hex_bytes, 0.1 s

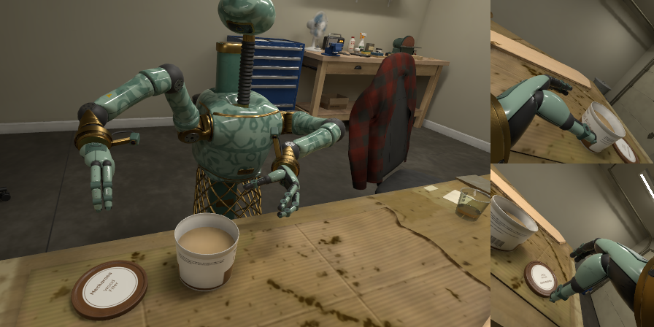R -216 317 446, 19 86 -47, 33 -51 -79, 70, tips 13 -4 105, 18 78 106, 3 79 106. L 66 322 510, -75 17 -64, -65 0 76, 81, tips 12 10 103, 18 -89 104, 3 -89 105. Camera 433, 4 44 90, 100 -9 0

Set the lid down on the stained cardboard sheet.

8008008008008008000198008008007FF82B7F6800800800800800800800800800000800800800800800800800800800
